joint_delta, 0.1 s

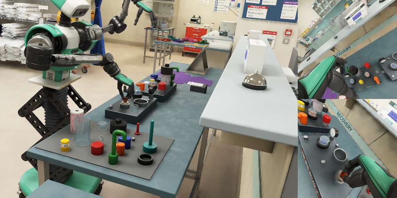R joints 97 67 -99 130 57 -56 51, 442 -140 106, 1 3 -100, 92 39 2, 5, tips 15 37 124, 24 57 125, 6 56 126, -10 41 59, -22 41 54. L joints 116 60 -59 107 87 -109 44, 426 252 447, 0 0 -100, -100 0 0, 96, tips 15 12 123, 21 -106 124, 4 -106 125, -13 -107 122, -28 -104 102. Torso joints 274. Base. Camera 818 -1459 575, -18 93 -33, 97 21 8

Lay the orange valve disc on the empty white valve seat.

R489499495498484509506495t499505499i499499499m500496498r500500499l501500500 B500500500
